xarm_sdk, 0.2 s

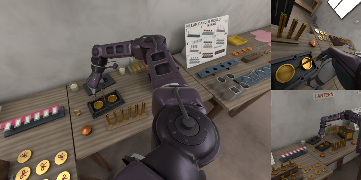R 481 -289 97, 3 -4 -100, -14 99 -4, 41, tips 13 3 104, 13 77 106, 5 37 58, -8 35 50, -18 33 46. Base. Head -56 50. Camera 95 -67 586, 36 -53 -77, -82 -57 0
arm.set_servo_cartesian([480.8, -289.4, 97.1, -177.5, 1.4, -171.8])
arm.set_gripper_position(430)
arm.move_thumb(13.1, 3.4, 104.3)
arm.move_index(12.8, 76.6, 105.6)
arm.move_middle(5.3, 36.8, 57.6)
arm.move_ring(-8.5, 34.7, 50.3)
arm.move_little(-18.0, 33.5, 46.1)
base.move(0.0, 0.0, 0.0)
head.move(-55.5, 49.8)

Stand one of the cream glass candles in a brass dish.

arm.set_servo_cartesian([489.7, -323.5, 144.9, -177.0, 2.3, -186.1])
arm.set_gripper_position(437)
arm.move_thumb(13.2, 2.4, 104.2)
arm.move_index(12.7, 76.0, 104.9)
arm.move_middle(5.3, 36.8, 62.1)
arm.move_ring(-8.5, 32.9, 53.6)
arm.move_little(-17.9, 33.7, 47.4)
base.move(0.0, 0.1, 0.0)
